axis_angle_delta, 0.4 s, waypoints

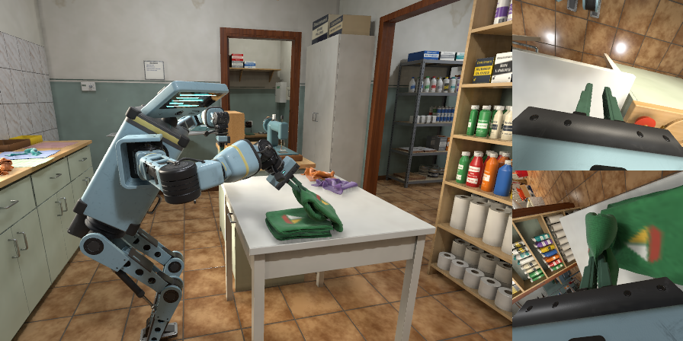R 600 -392 973, 74 1 -68, -68 -1 -74, 4. L 386 219 975, 1 0 -100, 0 100 0, 20. Base. Camera 221 -1315 1291, 22 94 -25, 97 -22 1

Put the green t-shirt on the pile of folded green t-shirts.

right position: -8.5 -0.1 -7.5; rotation: 0.08 -1.00 -0.02 5.3; gripper: 0.0
left position: 0.0 0.0 0.0
base: 0.0 0.0 0.0
